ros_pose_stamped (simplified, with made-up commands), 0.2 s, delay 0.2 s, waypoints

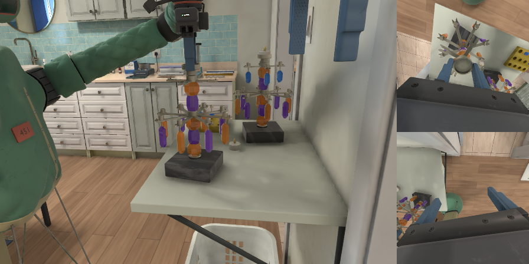R 731 -447 325, 0 0 -100, 0 -100 0, 110. L 598 -99 278, 1 0 -100, 16 99 0, 43. Base. Camera 552 -799 345, 8 94 -32, 99 -9 -4
right_pose: {position: {x: 0.7311, y: -0.4473, z: 0.3254}, orientation: {x: -1.000, y: 0.000, z: 0.001, w: 0.001}}
right_gripper: {position: 0.1100}
left_pose: {position: {x: 0.5985, y: -0.0989, z: 0.2783}, orientation: {x: 0.083, y: 0.997, z: 0.000, w: 0.005}}
left_gripper: {position: 0.0430}
base: {forward: 0.0000, left: 0.0000, turn_left: 0.000}

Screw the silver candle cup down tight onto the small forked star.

right_pose: {position: {x: 0.7313, y: -0.4473, z: 0.3251}, orientation: {x: -1.000, y: 0.000, z: 0.001, w: 0.001}}
left_pose: {position: {x: 0.5981, y: -0.0996, z: 0.2776}, orientation: {x: 0.511, y: 0.860, z: 0.001, w: 0.002}}
left_gripper: {position: 0.0425}
base: {forward: 0.0006, left: 0.0003, turn_left: 0.000}
